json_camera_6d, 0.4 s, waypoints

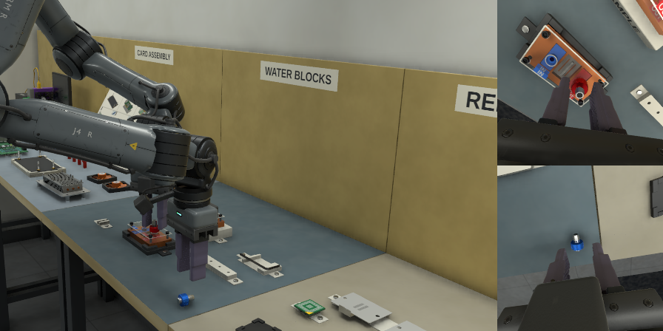R -103 184 1003, -4 97 25, 60 22 -77, 34. L -212 127 1263, -3 97 24, 94 11 -32, 29. Base. Camera 505, 3 -97 -25
{"right": {"position": [-0.103, 0.184, 1.003], "rotation": [0.800, -0.120, 0.588, 0.599, 0.217, -0.771], "gripper": 0.034}, "left": {"position": [-0.212, 0.127, 1.263], "rotation": [0.339, -0.220, 0.915, 0.940, 0.113, -0.321], "gripper": 0.029}, "base": [0.000, 0.000, 0.000]}

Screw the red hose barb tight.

{"right": {"position": [-0.103, 0.184, 1.003], "rotation": [0.800, -0.120, 0.588, 0.599, 0.217, -0.771], "gripper": 0.034}, "left": {"position": [-0.212, 0.128, 1.264], "rotation": [-0.580, -0.218, 0.785, 0.814, -0.118, 0.569], "gripper": 0.029}, "base": [0.000, 0.000, 0.000]}
